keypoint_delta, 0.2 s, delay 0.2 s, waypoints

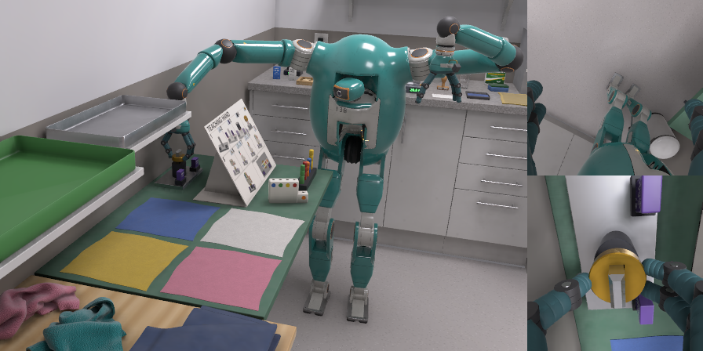R -292 681 1941, -1 100 0, 96 1 -26, 43, tips 0 -29 145, 12 32 146, -12 30 146. L 607 422 1869, 0 100 0, -96 0 -27, 126, tips 0 75 145, 12 -74 147, -12 -74 147. Base. Camera 776, 1 36 93, 100 -3 0

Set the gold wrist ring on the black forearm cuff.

R500509500514501496486501504t500529489i500475493m500476493 L501499502498499497498502497 B500500500
